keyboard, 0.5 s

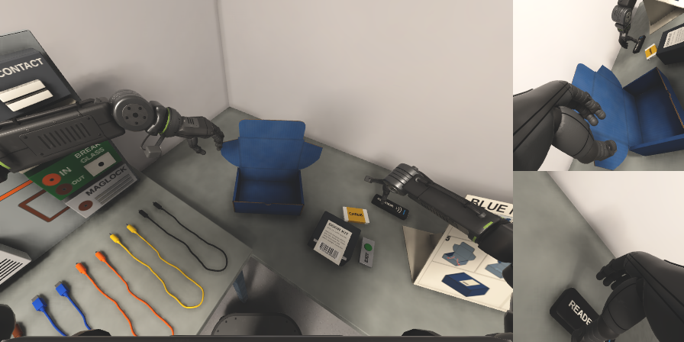R 473 608 401, 14 99 -9, 58 -1 82, 69, tips 13 -2 104, 18 80 105, 3 80 105, -10 81 102, -23 81 89. L -125 372 389, 13 97 20, -93 19 -32, 29, tips 12 -18 104, 18 -60 105, 3 -60 105, -11 -61 102, -23 -63 92. Base. Head 0 50. Camera 665, 0 77 64, 100 0 0

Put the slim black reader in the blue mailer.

R> d8 r2 s7 e2
